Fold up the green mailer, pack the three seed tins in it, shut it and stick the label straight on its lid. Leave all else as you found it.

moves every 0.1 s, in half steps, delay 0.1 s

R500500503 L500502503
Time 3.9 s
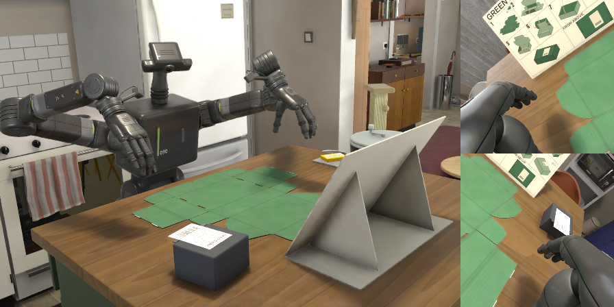C516 R434592545500600500573500432096t515488623i521606624m504606625r487607622l472604602e344566584 L540587597500600500427500568096t515512623i521394624m504394625r487393622l472396602e537576683

R498496504 L498496504
R498486504e499480506 L499486506e492494493
R499474506499500498500e497462510 L498472507499500498500e488488491
R498464507e497446512 L496462505e484478492
R496458505e500438513 L496456505e480470490
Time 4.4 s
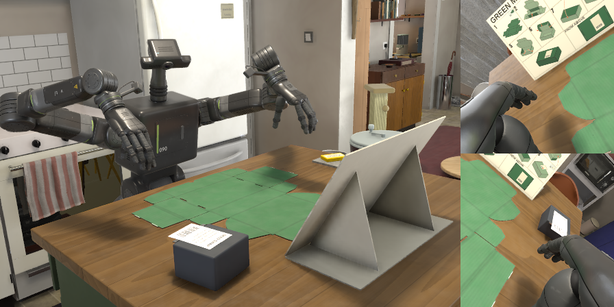C516 R434588545501600500573500432096t515488623i521606624m504606625r487607622l472604602e343563585 L540583597501600500427501568096t515512623i521394624m504394625r487393622l472396602e536575682

R500448503e502434513 L501450504e477462490
R501454502e503438510 L501456502e480462493
R501462504e500446507 L501464502e482464496
R500462503e499446508 L500462503e483462498
R500460503e500446507 L500462503e483460498
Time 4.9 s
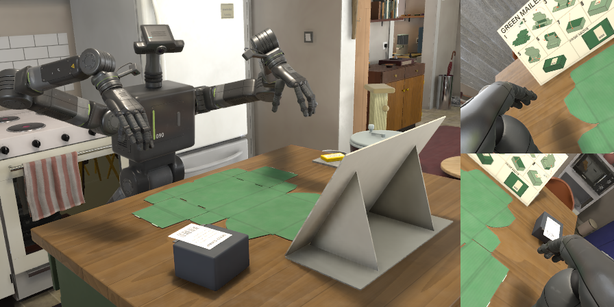C516 R433575545501600500573500432096t515488623i521606624m504606625r487607622l472604602e343547588 L540570597501600500427500568096t515512623i521394624m504394625r487393622l472396602e531566681

R500460503e500446507 L500460503e483458498
R502460503e500446507 L500462503e486460498
R502462503e502448506 L501462504e485460497
R500464503e501452504 L502466503e488462497
R500462503e501452504 L501462502e486460495
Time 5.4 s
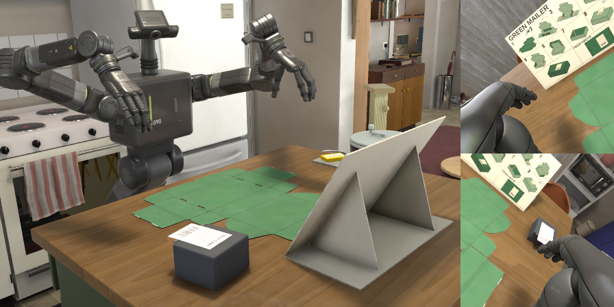C516 R433564545501600500573500432096t515488623i521606624m504606625r487607622l472604602e343533590 L540559597501600500427500568096t515512623i521394624m504394625r487393622l472396602e528556680

R500462503e501450504 L500462503e486458495
R501460502e502450503 L500462503e488458497
R501460502e502450503 L502462503e488460494
R501460504e502450503 L501462502e487460492
R501460504e502452503 L500460503e487458492
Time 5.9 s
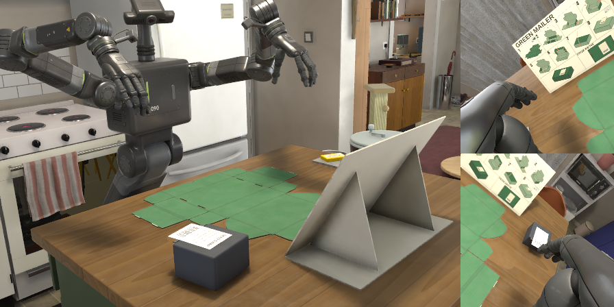C516 R434553545501600500573500432096t515488623i521606624m504606625r487607622l472604602e344520591 L540549597501600500427501568096t515512623i521394624m504394625r487393622l472396602e525547680

R500462503e503454500 L500462503e490460493
R501464502e503456500 L501466504e490464493
R501468502e502458499 L500470503e491470492
R500478503e500466497 L500478503e491478492
R500488503 L500490503e493488490
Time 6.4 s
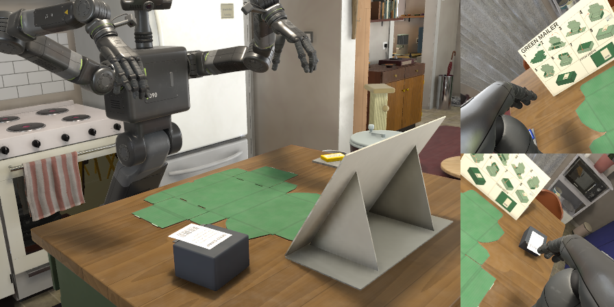C516 R434544544501600500573500432096t515488623i521606624m504606625r487607622l472604602e344508591 L540539597501600500427501568096t515512623i521394624m504394625r487393622l472396602e523538678

L501500504501500502500e494496495
R499500506 Le494498495
hold
hold
hold
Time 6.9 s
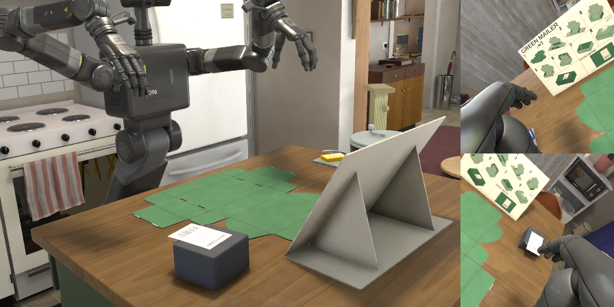C516 R434543544501600500573500432096t515488623i521606624m504606625r487607622l472604602e344506591 L540538597500600500427500568096t515512623i521394624m504394625r487393622l472396602e522538677

B496498499
B486492496
B473484492
R485498507500500500500 L485494507499500498500 B461478488
B454474486
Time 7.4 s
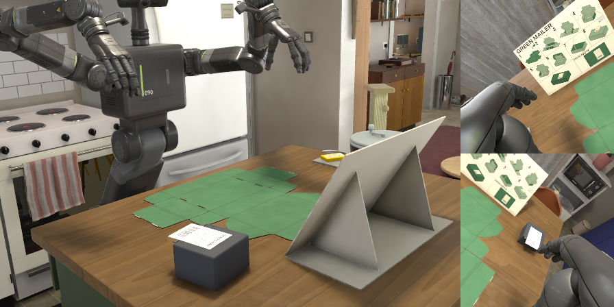C516 R425543546500600500572500431096t515488623i521606624m504606625r487607622l472604602e335507594 L532539597499600500428499569096t515512623i521394624m504394625r487393622l472396602e515538678

B450471485
B452472486
B458476488
B468482491
B480489494
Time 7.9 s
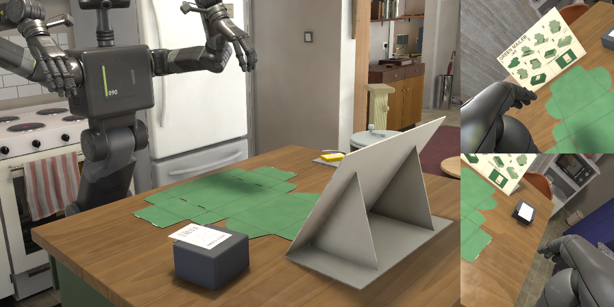C516 R386543554501600500568500427096t515488623i521606624m504606625r487607622l472604602e303506605 L495537598501600500432500573096t515512623i521394624m504394625r487393622l472396602e486538680

hold
L512506499
hold
hold
hold
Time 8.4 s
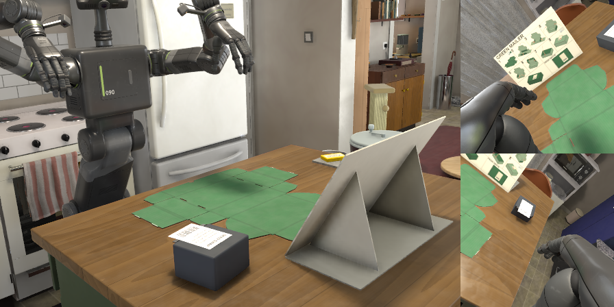C516 R385543554499600500568501427096t515488623i521606624m504606625r487607622l472604602e298505608 L495539599499600500432499573096t515512623i521394624m504394625r487393622l472396602e481538681

hold
hold
hold
hold
hold
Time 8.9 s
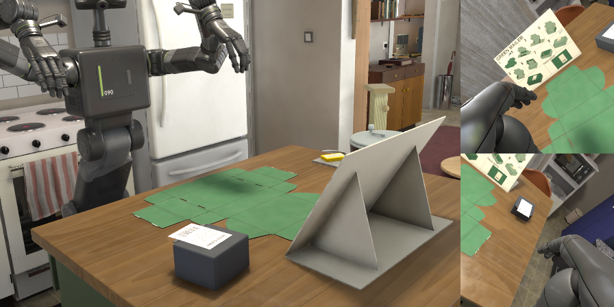C516 R383543555500600500568500427096t515488623i521606624m504606625r487607622l472604602e297506608 L493538599500600500432500573096t515512623i521394624m504394625r487393622l472396602e481538680

hold
hold
Li501500500r500513502l500503502
Li502500500m501500500r500540494l502524507
Lm502500500r502562468l506556494
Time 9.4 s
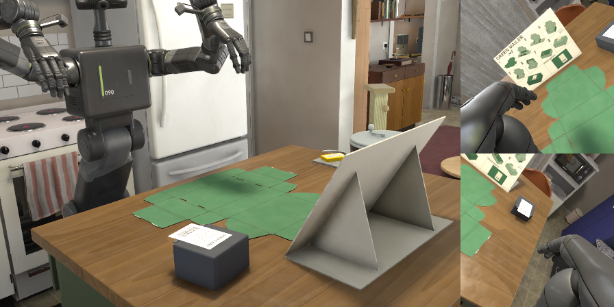C516 R383543554500600500568500427096t515488623i521606624m504606625r487607622l472604602e297506608 L493538599500600500432500573096t515512623i522394624m504394625r487400623l472397603e481538680

Li502500500r503553450l507562465
Lr502526453l505540454
Lr501505473l502511463
Lr500500490l500500487
Lr500499497l501500497
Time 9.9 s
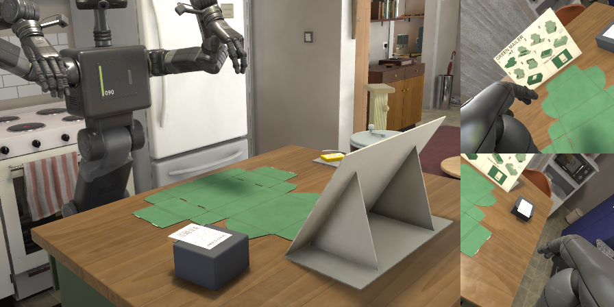C516 R383543554500600500568500427096t515488623i521606624m504606625r487607622l472604602e297506608 L493538599500600500432500573096t515512623i524395624m506394625r490460569l479462563e481538680

Lr500500498l500500498
Ri501500500r500487501l500497502 Ll500499497
Ri502500500m501500500r500460494l502476507
Rm502500500r502439468l506444494
Ri502500500m502500500r503448451l507438465
Rr502474452l505460454
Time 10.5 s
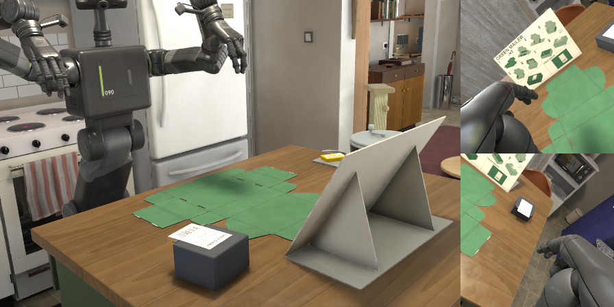C516 R383543554500600500568500427096t515488623i523605624m505606625r487566615l474578609e297506608 L493538599500600500432500573096t515512623i524395624m506394625r490460566l478461560e481538680

Rr501494472l502489463
Rl500500487
Rr500500498l501500497
R498502501r500500499l501500498
R494502495499502496500
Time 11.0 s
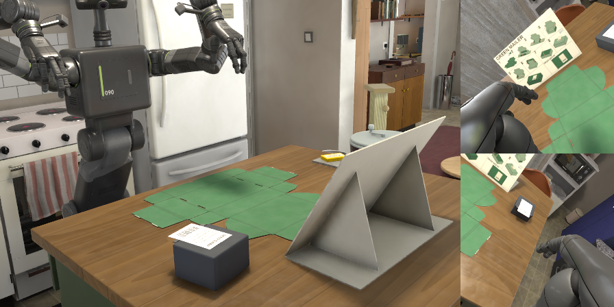C516 R383543554500600500568500427096t515488623i524605624m506606625r490540567l479538563e297506608 L493538599500600500432500573096t515512623i524395624m506394625r490460566l478461560e481538680

R484506482498506491500
R473508468497508490500e480522503
R465514457496510485500l500501499e475528504
R457522447495512481500e468544501
R452534441496514478500e466560498
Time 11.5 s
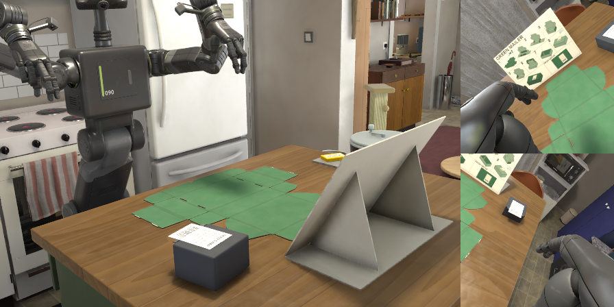C516 R378545547508600499563494423096t515488623i524605624m506606625r490540566l479539560e293511608 L493538599500600500432500573096t515512623i524395624m506394625r490460566l478461560e481538680

R450546435496516475500e468570497
R456560433495516474500e471580495
R465576434495514474500e478590491
R482590441495510474500
R506604448495508474500
